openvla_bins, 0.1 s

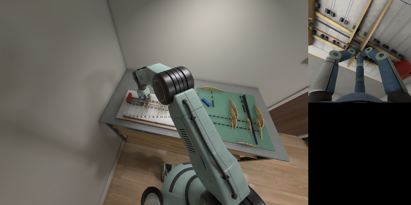R -73 -19 830, 5 57 82, -98 -15 16, 0, tips 0 -10 146, 6 4 145, -5 4 145. Base. Camera 737, 0 -54 -84

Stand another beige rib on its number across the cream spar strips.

128 129 129 128 128 128 2 128 128 128 128 128 128 128 128 128 128 128 128
